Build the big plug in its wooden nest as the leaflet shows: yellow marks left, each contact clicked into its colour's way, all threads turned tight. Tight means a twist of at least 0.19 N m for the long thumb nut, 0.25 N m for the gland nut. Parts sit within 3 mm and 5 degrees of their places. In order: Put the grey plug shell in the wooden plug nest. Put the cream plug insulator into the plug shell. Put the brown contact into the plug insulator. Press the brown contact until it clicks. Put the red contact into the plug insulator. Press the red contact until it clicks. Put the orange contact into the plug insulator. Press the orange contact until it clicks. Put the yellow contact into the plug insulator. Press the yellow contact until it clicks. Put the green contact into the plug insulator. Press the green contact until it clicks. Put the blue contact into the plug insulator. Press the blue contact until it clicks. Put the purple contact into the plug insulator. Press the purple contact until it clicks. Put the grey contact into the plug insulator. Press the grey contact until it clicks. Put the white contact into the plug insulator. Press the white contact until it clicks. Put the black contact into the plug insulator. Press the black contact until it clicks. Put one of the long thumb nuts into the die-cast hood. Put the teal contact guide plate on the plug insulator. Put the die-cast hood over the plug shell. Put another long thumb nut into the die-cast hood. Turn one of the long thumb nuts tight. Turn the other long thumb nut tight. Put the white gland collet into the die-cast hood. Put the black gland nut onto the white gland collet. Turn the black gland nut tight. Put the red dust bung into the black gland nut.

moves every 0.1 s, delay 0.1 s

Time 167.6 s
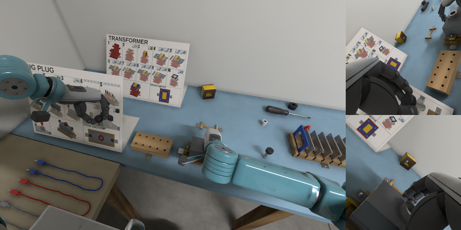C548 R532625321506598518524481595056t515509625i521579625m504580625e592584262 L442593330500600500430500429018t515471624i524438625m506439625e370538265 E515548

R499501501500501500500
hold
R499501500501501500500
R499501499
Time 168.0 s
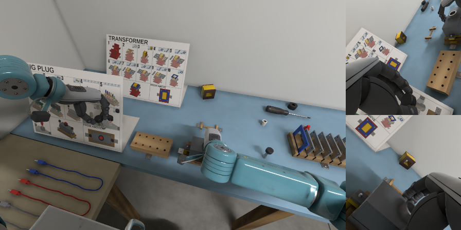C548 R532625322506598518526481595056t514509625i521579625m504580625e591584262 L442593330500600500430500429018t515471624i524438625m506439625e370538265 E515548

R499501499500501500500
R500501499
R501501499
R502501500
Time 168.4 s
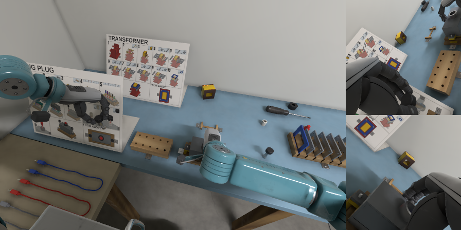C548 R532625321506598518527481594056t514509625i521579625m504580625e591585262 L442593330500600500430500429018t515471624i524438625m506439625e370538265 E515548

hold
R501501501500499500500
hold
R500501501
